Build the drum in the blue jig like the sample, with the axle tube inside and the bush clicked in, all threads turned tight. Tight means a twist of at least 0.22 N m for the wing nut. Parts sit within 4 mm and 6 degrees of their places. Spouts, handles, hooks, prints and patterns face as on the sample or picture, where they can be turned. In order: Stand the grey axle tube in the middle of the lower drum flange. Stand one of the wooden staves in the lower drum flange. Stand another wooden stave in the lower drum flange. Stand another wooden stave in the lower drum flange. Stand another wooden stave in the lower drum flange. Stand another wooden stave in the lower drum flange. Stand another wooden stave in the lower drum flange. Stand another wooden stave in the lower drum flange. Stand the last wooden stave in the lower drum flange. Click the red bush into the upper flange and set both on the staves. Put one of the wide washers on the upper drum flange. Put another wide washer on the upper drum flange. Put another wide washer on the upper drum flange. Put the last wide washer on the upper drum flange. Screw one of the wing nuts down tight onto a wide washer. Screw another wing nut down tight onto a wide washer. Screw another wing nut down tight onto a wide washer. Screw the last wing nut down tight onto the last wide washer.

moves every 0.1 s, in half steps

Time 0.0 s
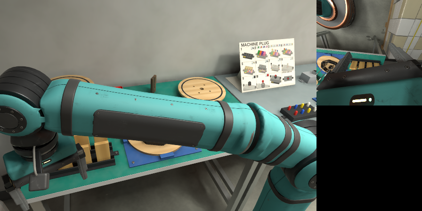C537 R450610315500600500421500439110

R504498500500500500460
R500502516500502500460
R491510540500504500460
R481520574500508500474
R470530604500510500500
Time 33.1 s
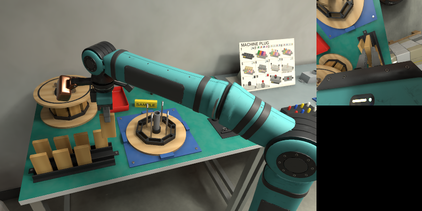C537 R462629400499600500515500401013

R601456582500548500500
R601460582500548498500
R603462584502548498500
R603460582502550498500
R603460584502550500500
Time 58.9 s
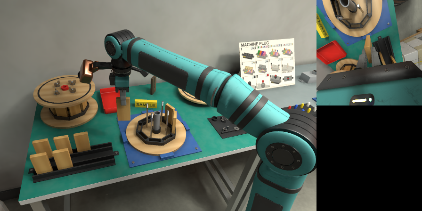C537 R471628421499600500511500401013

R601440596502514498500
R601440596502514498500
R601438596502516498500
R601442596500516500500
R601462596500516500500
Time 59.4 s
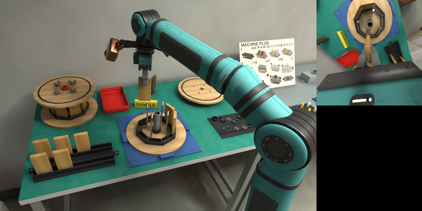C537 R491616440500600500500500400013

R597490592500514500500
R573542569502512498500
R547590545
R522628518
R508640506
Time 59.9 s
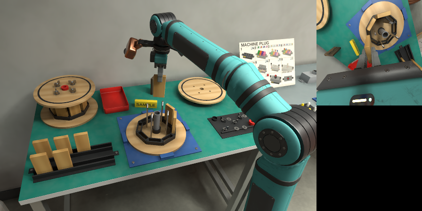C537 R507624456500600500491500400013

R502634500
R500620498
R502594498
R502568496
R502538498
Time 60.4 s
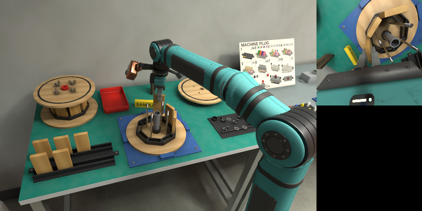C537 R507648456500600500491500400013

hold
R500502498
hold
hold
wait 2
R498496496
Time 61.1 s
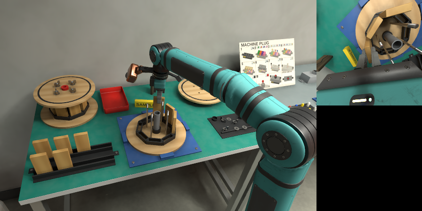C537 R507650456500600500491500400013

hold
hold
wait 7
R502500498
R502502498
R502504498
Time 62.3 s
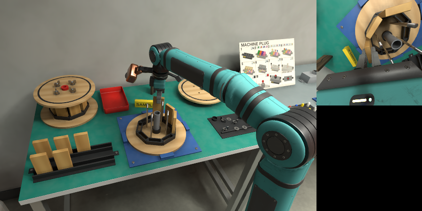C537 R507650456500600500491500400013

R500508498
R500510498
R500512498
R502512498
R502512498
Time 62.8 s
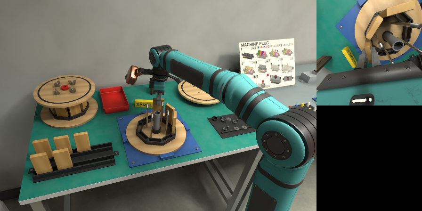C537 R507652456500600500491500400013

R502514498
R500514498
R500514498
R500512498
R500510498
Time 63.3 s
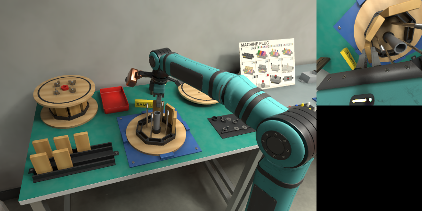C537 R507656456500600500491500400013

R502508498
hold
R502500498
hold
hold
R500500498500500500515
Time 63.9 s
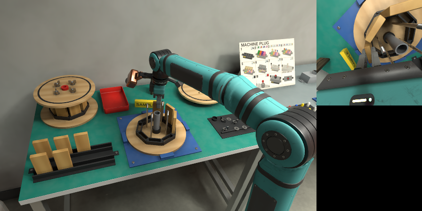C537 R507657456500600500491500400013

hold
hold
hold
hold
hold
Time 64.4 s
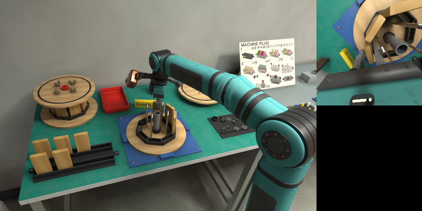C537 R507657455500600500491500400028

hold
hold
R502470498
R502440498
R498402496
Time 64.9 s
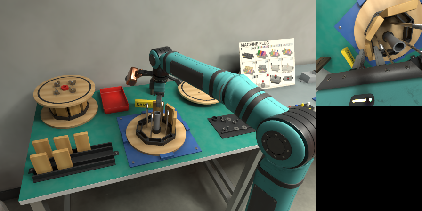C537 R507652455500600500491500400028

R490382492500498500500
R462396473500494500500
R431426451500490500500
R403468432500486500500
R389496422500484500512
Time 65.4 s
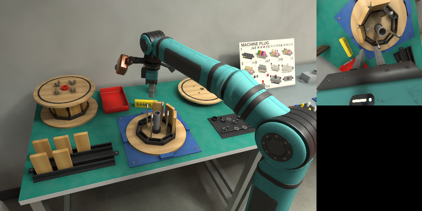C537 R496636448500600501497501400028

R385514418500482500500
R385520416500484500500
R385522416498482500500
R383522418498484502500
R383524418498482502500
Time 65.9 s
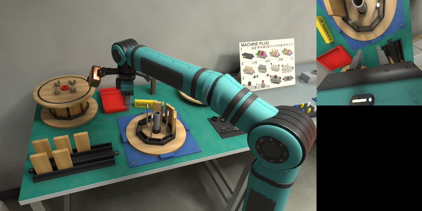C537 R472640432500600500509500400040

R383524418500482502500
R385522416500482500500
R383522418500484500500
R383522418498484502500
R385522420498484502500
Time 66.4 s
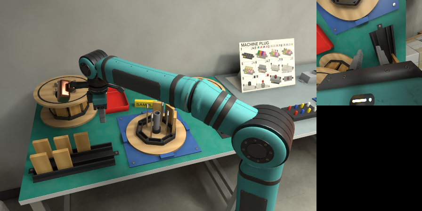C537 R448645415501600500521500402040

R395520424498484502500
R409518433500486502500
R429512449500488502500
R449508463
R472504480
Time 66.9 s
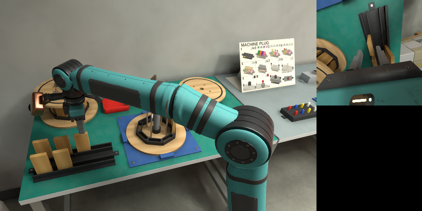C537 R432649404500600500529500404040

hold
R498498496
hold
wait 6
R506498502
hold
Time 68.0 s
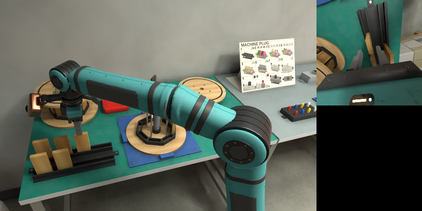C537 R431649403500600500530500404040

hold
hold
hold
R502512500500500500494
R504528500
R504544500
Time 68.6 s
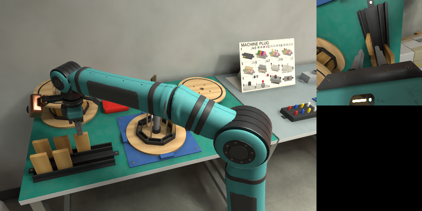C537 R431650403500600500530500404034

R504548500500502500500
R504544500
R504534500
R504520500
hold
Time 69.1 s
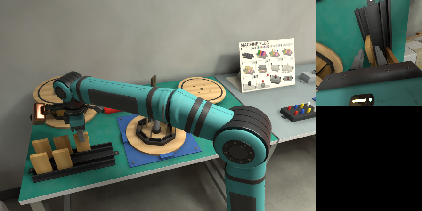C537 R431660404500600500529500404034

hold
hold
R502498498500500500466
hold
hold
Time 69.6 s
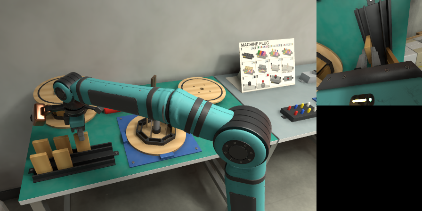C537 R431660403500600500529500404013

hold
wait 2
R504470500
R506442500
R514404502500498500500
R528382504500496500500
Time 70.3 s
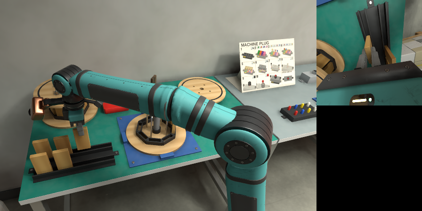C537 R432651404500600500529500404013

R554380511500494500500
R580390517500490500500
R606412522500486500500
R622428524500484500500
R630442526500484500500
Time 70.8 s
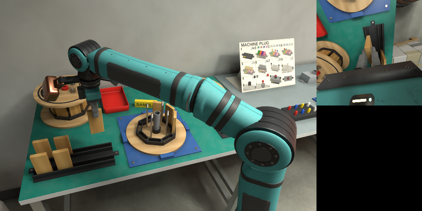C537 R447633407500600500536500407013

R632448526500484500500
R634450526500482500500
R634450528500482500500
R636452528500482498500
R634452528500482498500
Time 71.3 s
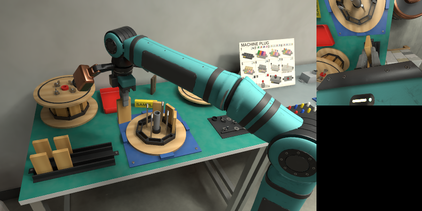C537 R474623412499600500547500412013

R634458526500482498500
R636466526500482498500
R638486528502482500500
R636508528502484500500
R626540524502484500500
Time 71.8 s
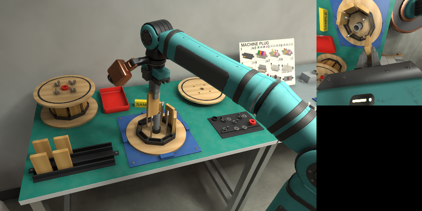C537 R503619419499600500559500419013

R610570522500486498500
R584600517500490498500
R560618513500492498500
R536620507
R520608502
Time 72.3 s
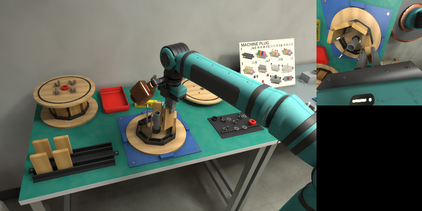C537 R517637422500600500564500423013

R510584498
R506562498
R502534498
R502516498
hold
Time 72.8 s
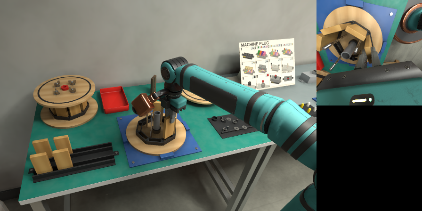C537 R518650422500600500564500423013

hold
hold
hold
hold
R500498498
R498498498
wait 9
R502498498
R502500498
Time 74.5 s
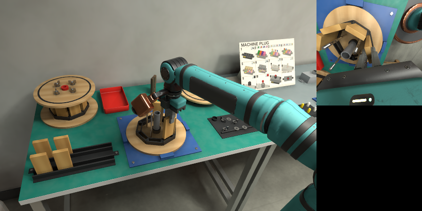C537 R518650422500600500564500423013

R502504498
R502508498
R502512498
R502512498
R502514498
